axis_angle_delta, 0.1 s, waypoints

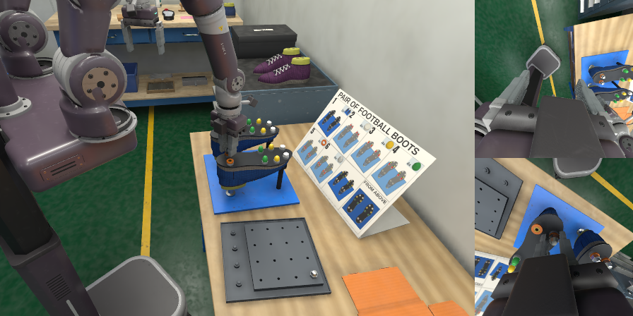R 379 -232 181, 0 0 -100, -9 100 0, 24. L 371 138 390, 0 0 -100, 57 -82 0, 94. Base. Camera -140 -749 724, 58 53 -62, 69 -72 3

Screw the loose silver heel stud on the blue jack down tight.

right position: 0.0 0.0 0.1; rotation: 0.00 0.00 1.00 22.3
left position: 0.0 0.0 0.0; rotation: 0.77 -0.57 -0.29 0.2
base: 0.0 0.0 0.0
